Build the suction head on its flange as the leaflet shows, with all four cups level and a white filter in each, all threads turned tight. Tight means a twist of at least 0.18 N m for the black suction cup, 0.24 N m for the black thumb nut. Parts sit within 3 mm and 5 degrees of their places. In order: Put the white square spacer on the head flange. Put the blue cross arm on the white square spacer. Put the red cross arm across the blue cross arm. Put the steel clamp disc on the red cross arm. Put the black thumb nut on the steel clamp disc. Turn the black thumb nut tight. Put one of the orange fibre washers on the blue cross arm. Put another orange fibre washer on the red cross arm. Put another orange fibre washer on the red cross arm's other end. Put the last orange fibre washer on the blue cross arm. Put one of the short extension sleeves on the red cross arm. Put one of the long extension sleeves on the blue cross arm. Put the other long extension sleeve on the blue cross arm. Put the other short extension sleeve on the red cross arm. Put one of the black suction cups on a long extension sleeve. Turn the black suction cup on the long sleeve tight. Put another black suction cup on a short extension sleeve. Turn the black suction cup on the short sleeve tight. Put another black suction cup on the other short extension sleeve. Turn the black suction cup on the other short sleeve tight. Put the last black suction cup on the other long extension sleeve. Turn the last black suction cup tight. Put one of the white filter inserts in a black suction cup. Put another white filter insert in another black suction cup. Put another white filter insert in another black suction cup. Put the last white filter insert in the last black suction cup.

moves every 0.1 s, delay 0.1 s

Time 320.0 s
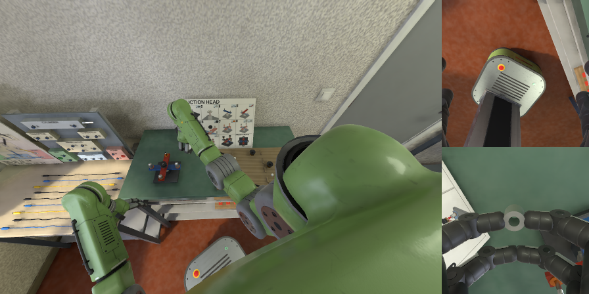C552 R457658372501600500465500406012t518486631i518514630m482507631r482495631e503612313 L405669287500600500544500590126t518574647i518426647m482426647r482574647e447625224 E465552

R446496494
R446498494500501501500
R449500495
R460502496501501502500
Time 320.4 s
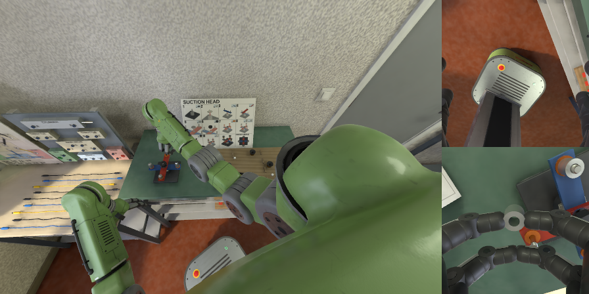C552 R434657370501600499464500407012t518486631i518514630m482507631r482495631e488604316 L405669287500600500544500590126t518574647i518426647m482426647r482574647e447625224 E465552

R475505497
R489504498
hold
hold
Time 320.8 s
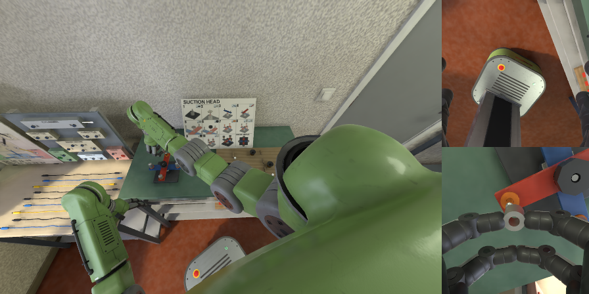C552 R422658368501600500463500407012t518486631i518514630m482507631r482495631e481599318 L406669287500600500544500590126t518574647i518426647m482426647r482574647e448625224 E465552

R502500500
hold
R502500500
R503502502
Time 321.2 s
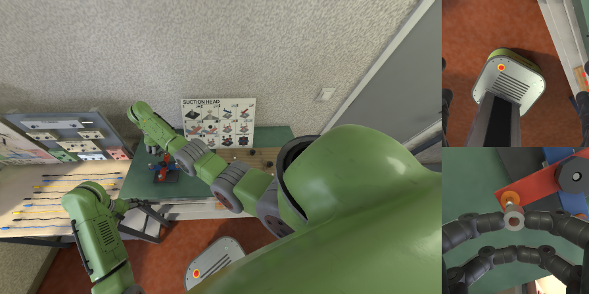C552 R422658369500600500463500407012t518486631i518514630m482507631r482495631e480599318 L405669287500600500544500590126t518574647i518426647m482426647r482574647e447625224 E465552

R504504503
hold
hold
hold
